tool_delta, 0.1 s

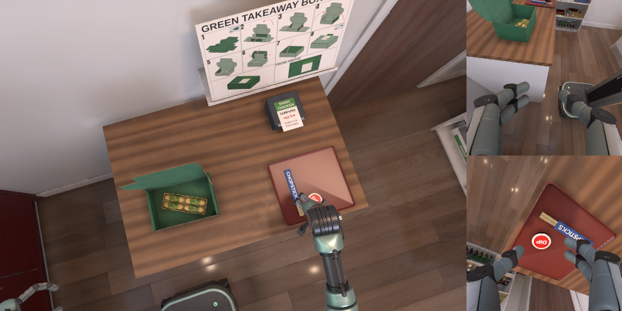R 262 1042 46, 13 97 18, -79 -1 61, 63, tips 0 -41 146, 12 39 147, -12 40 147. L -538 994 -230, 69 69 24, 35 -3 -93, 46, tips 0 32 146, 12 -31 147, -12 -31 147. Base. Camera 1147, 0 98 21, 100 0 0

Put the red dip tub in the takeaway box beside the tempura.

R479494522500499498500t500500500i500500500m500500500 L500500500500500500499t500499500i500500500m500500500 B500500500
